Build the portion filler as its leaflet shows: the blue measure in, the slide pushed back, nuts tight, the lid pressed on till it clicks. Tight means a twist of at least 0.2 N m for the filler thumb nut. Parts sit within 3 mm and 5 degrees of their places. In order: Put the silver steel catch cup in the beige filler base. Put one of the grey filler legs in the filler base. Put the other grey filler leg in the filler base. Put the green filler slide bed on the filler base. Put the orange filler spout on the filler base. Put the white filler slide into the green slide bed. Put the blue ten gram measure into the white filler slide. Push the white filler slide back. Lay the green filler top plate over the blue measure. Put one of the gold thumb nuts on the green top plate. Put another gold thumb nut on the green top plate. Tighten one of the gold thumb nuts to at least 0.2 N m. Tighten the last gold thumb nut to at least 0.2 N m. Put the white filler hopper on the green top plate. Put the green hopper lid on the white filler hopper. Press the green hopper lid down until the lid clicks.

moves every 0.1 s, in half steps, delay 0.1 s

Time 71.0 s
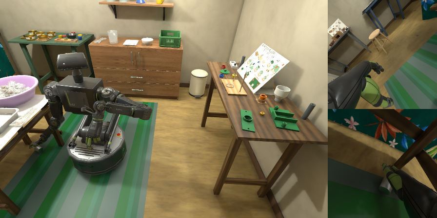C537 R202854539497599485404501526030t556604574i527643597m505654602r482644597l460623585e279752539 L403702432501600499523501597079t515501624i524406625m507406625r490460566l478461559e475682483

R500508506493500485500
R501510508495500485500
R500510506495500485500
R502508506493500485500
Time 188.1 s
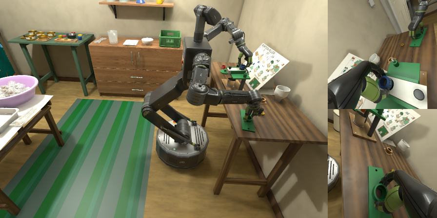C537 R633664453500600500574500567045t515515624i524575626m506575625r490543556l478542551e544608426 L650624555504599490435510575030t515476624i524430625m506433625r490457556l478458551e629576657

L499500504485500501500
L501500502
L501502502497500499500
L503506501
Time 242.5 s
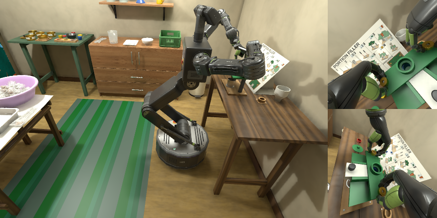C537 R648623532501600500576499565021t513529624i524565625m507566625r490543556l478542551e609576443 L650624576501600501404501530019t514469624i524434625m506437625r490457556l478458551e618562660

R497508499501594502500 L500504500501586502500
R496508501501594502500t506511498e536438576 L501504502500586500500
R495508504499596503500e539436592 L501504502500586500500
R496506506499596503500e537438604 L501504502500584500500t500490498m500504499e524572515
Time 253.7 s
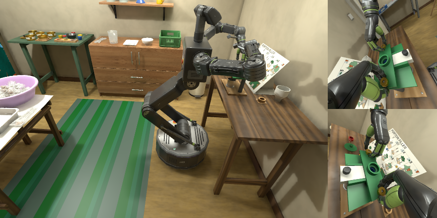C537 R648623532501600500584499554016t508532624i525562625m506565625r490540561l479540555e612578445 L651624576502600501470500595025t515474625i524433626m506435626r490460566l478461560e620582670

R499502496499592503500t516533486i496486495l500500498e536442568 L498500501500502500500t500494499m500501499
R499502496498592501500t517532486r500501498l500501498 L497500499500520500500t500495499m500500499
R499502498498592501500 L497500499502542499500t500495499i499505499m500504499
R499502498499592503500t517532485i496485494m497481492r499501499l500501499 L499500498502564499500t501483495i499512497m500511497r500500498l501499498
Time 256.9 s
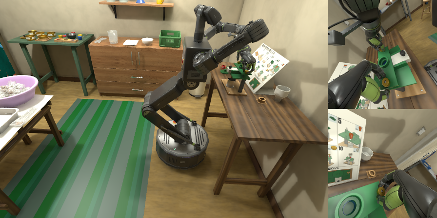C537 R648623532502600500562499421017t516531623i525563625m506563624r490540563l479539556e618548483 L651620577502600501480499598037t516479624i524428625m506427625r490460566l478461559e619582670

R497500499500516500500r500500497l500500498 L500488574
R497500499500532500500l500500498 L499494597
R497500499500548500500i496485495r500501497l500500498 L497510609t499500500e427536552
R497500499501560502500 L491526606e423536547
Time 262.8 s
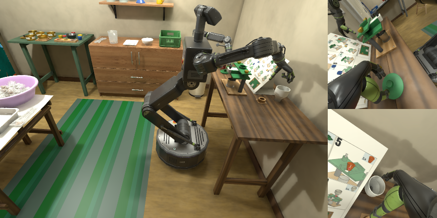C537 R704631514499600499599500489096t515491624i524603625m507603625r490540566l479539559e624567466 L648655626501600501480499598037t515479624i524428625m506427625r491460566l479461560e583603690

R542520486501444497500
R534522489503454497500
R523522492503468497500
R511516496502482499500
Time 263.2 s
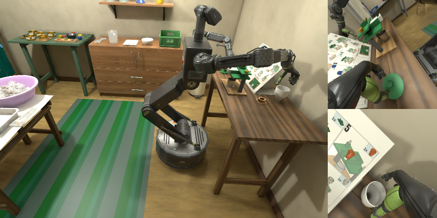C537 R711635512501600500598500518096t515491624i524603625m507603625r490540566l479539559e626577461 L648655626501600501480499598037t515479624i524428625m506427625r491460566l479461560e583603690

R503508497
R497500499
hold
hold
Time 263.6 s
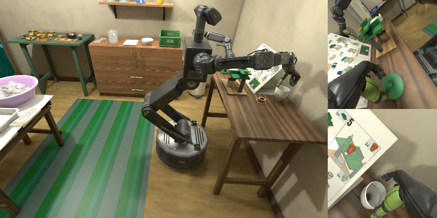C537 R711637512500600500598500521096t515491624i524603625m507603625r490540566l479539559e627578461 L648655626501600501480499598037t515479624i524428625m506427625r491460566l479461560e583603690

hold
R497516499
R497532499t500503500i500497500m500497500
R497540499t500505501i500499500e508512504
R499536498t500505500i500498500m500495500e506508504
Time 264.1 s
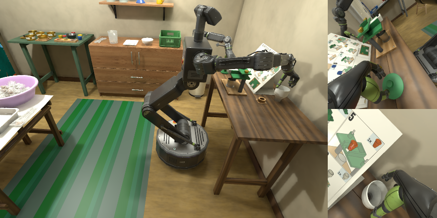C537 R711641512500600500598500520093t515493624i524601626m507601625r490540566l479539559e627580461 L648655626501600501480499598037t515479624i524428625m506427625r491460566l479461560e583603690

R497524499t500505500i500495500m500495500
R497510499t500504500m500495500
Rt500505500i500496500m500495500
Rt500505500i500496500m500495500
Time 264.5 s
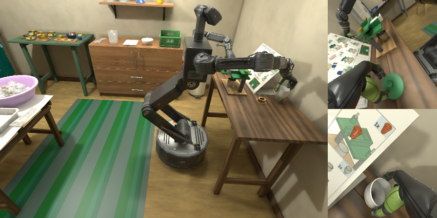C537 R711646512500600500598500520081t515499624i524595626m506595625r490540566l479539559e628581461 L648655626501600501480499598037t515479624i524428625m506427625r491460566l479461560e583603690

Rt499500500i500496500m500499500
Rt500502500i500501500m500499500
Rt500509501i500499500m500497500r500500499l500500499
Rt501516501i499496501m500494500r500500497l500500497
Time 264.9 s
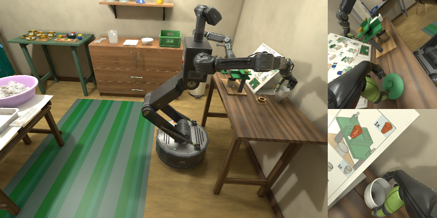C537 R711646512500600500598500520079t515501624i524595625m506594625r490540565l478539559e628581461 L648655626501600501480499598037t515479624i524428625m506427625r491460566l479461560e583603690

Rt501518501i499492501m500491500l501500497
Rr500500497
Rr500500497l501501498
Rl500500498
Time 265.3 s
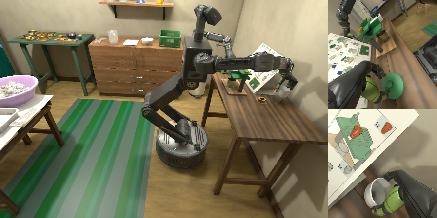C537 R711646512500600500598500521077t515502625i524594626m506594625r490540562l479540556e628581461 L648655626501600501480499598037t515479624i524428625m506427625r491460566l479461560e583603690

Rr500500497l500500498
R497494499l500500498
R497488499r500501497l500501498
R499470498
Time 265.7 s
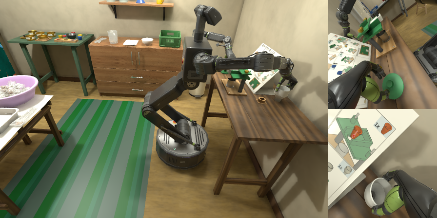C537 R711645512500600500598500521077t515502625i524594626m506594625r491540559l479540553e628581461 L648655626501600501480499598037t515479624i524428625m506427625r491460566l479461560e583603690

R497450497
R493422498t500516500r499501498l500501498
R489404499
R482394502500498500500e482456502
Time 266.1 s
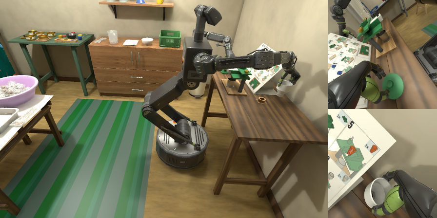C537 R710627512500600500598499521077t515502625i524594626m506594625r490542556l478542551e625575461 L648655626501600501480499598037t515479624i524428625m506427625r491460566l479461560e583603690

R471396501r500502499e477454499
R457402504500496500500e470458491
R441414505500494500500e465462484
R422432507500492500500e458466474
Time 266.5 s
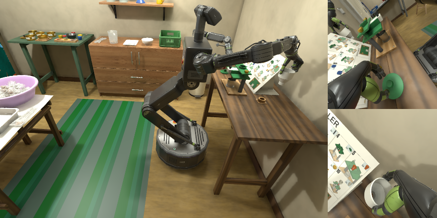C537 R701609514501600500597499523077t515502625i524594626m506594625r490543555l478542551e618566459 L648655626501600501480499598037t515479624i524428625m506427625r491460566l479461560e583603690

R408448510501492502500
R404462515501492502500
R402470522500490500500
R404474534500490500500e463478485
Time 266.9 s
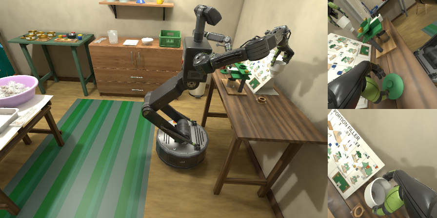C537 R681601518501600500595499530077t515502625i524594626m506594625r490543555l478542551e608561452 L648655626501600501480499598037t515479624i524428625m506427625r491460566l479461560e583603690

R408474546501490502500e472472499
R417472560501488502500e484470514
R426472569500488500500
R434476579500490500500
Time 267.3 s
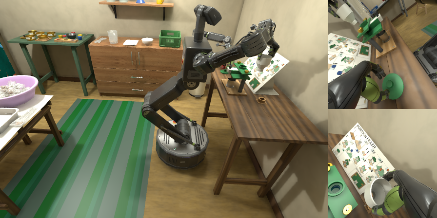C537 R663595531501600500593499538077t515502625i524594626m506594625r490543555l478542551e604555454 L648655626501600501480499598037t515479624i524428625m506427625r491460566l479461560e583603690

R440480584501492502500
R444490584501490502500e507462552
R448502579500490500500
R463520553
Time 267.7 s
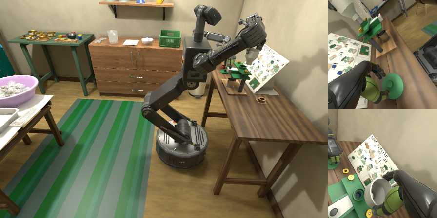C537 R652593550501600500590499544077t515502625i524594626m506594625r490543555l478542551e606547465 L648655626501600501480499598037t515479624i524428625m506427625r491460566l479461560e583603690

R481530525502496499500
R494522506503498501500
hold
hold
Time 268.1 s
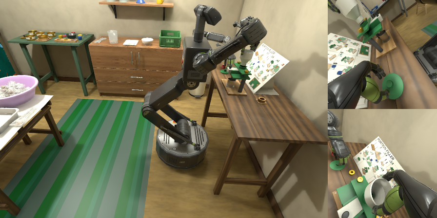C537 R649598553501600500589499545077t515502625i524594626m506594625r490543555l478542551e607547467 L648655626501600501480499598037t515479624i524428625m506427625r491460566l479461560e583603690

hold
hold
hold
R499498496
hold
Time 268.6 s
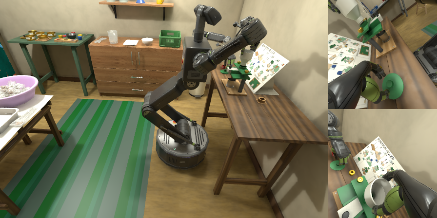C537 R649598553501600500589499545077t515502625i524594626m506594625r490543555l478542551e607547467 L648655626501600501480499598037t515479624i524428625m506427625r491460566l479461560e583603690

hold
hold
R499504498 L499512498
R499510498497500499500 L499528496t500497500i500503500m500503500
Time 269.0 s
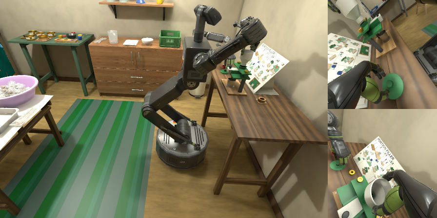C537 R649598553501600500589499545077t515502625i524594626m506594625r490543555l478542551e607547467 L648656626501600501480499598037t515479624i524428625m506427625r491460566l479461560e583603690

R499514498 L499534496501500502500t500496500i500501500m500502500r500500499
R499516498 L497530497t500496500i500503500m500504500r499500500
R499518498 L497518497t500496500i500504500m500504500
R499518498 L499506496t500496500m500504500
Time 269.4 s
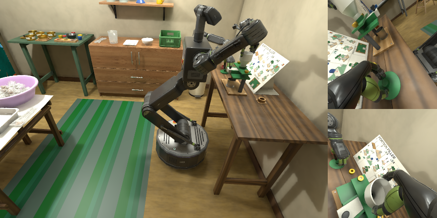C537 R649602553501600499589499545077t515502625i524594626m506594625r490543555l478542551e608548468 L647662625500600501480499598028t515474624i524431625m506432625r490460566l479461560e584603690

R499514498 L499500498t500496500i500504500m500504500
R499508498 Lt500496500i500504500m500504500
Lt500496500i500504500m500504500
R497502497 Lt500496500i500504500m500504500
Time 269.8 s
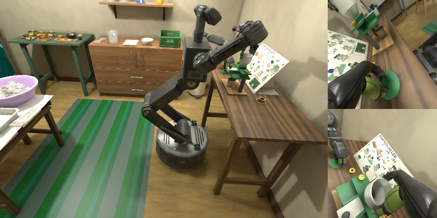C537 R650604553501600499589499545077t515502625i524594626m506594625r490543555l478542551e609548468 L647662625500600501480499598019t515470624i524435625m506437625r490460566l479461560e584603690

Lt500501500i500499500m500504500
Lt500502500m500504500
Lt500498500i499501500m500499500
Lt501491498i499505499m500501499r500500499l500500499
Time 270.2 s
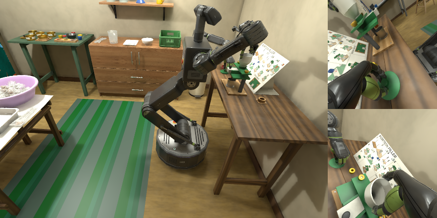C537 R649604553502600499589499545077t515502625i524594626m506594625r490543555l478542551e609548468 L647662625501600501480499598019t515472625i524435625m506440625r490460566l479461560e584603690

Lt501489497i499506499m500503498r500500497l500500497
Lt501491498
Rt501512501i500494501m500493500 Lt501490497i499507498m500504498r500500497l501500497
Rt500504500i500498500m500498500 L499494498t501489497m500505498r500500497
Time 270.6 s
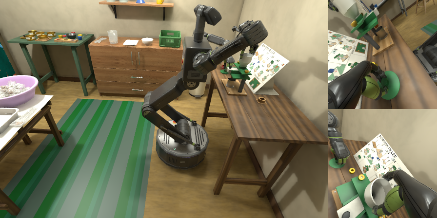C537 R649604553502600499589499545077t515502625i524594626m506594625r490543555l478542551e609548467 L647662625501600501480499598016t515469624i524436626m506440625r490460563l479461557e584603690

R499500498t500499500i500501500m500501500 L499488498i499507498l501499498
Rt500497500i500503500m500503500 L499472498r500500497l500499498
R499498496t500495500i500505500m500505500 L499452496t501488497i499507498l500500498
R497482497t500494500i500505500m500505500r500498504l500499504 L497426492r500499497l500500498
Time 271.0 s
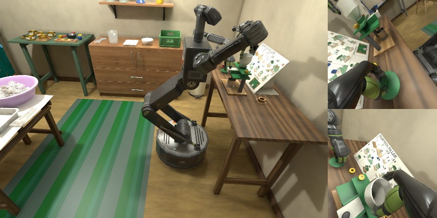C537 R650604553501600499589499545085t515498625i524598626m506598625r490543555l478542551e609548467 L648657625501600501480499598016t515469624i524436625m507440624r490460560l479460554e584603690

R497464497i500502500m500503500l500499503e487490500 L498406488500498500500
R501456496r500498507l501498506e485488501 L499398479500494500500r500499498l500499498
R504456488r500499504l500499503 L500400468500490500500t501487496i499508497r500499498
R516458465r500500504l500500503 L502404457501486502500t502486495m499505498e531472492
